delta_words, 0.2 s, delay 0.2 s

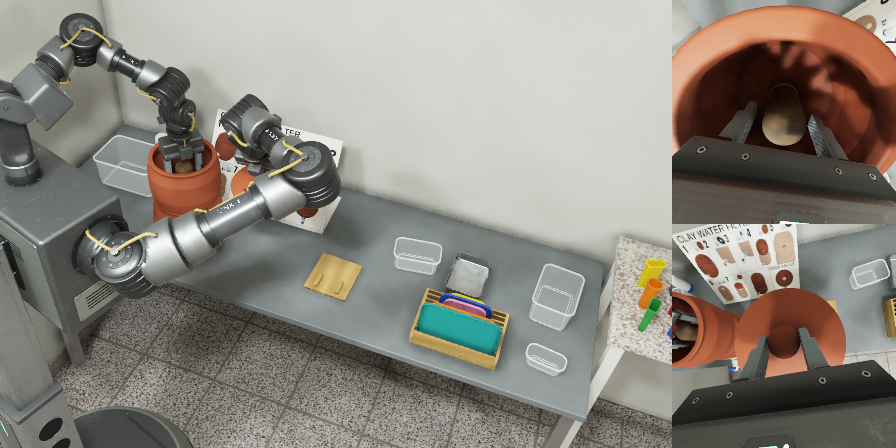R -101 1090 1339, 15 85 51, 96 0 -28, 41. L -344 1240 1500, 0 100 0, 88 0 48, 72. Base. Camera 1523, 4 68 73, 100 -6 0

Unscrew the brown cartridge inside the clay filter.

R up 2 near 1 tipaway 0 close 10 L left 1 up 1 near 1 tipaway 0 close 42 B500500500
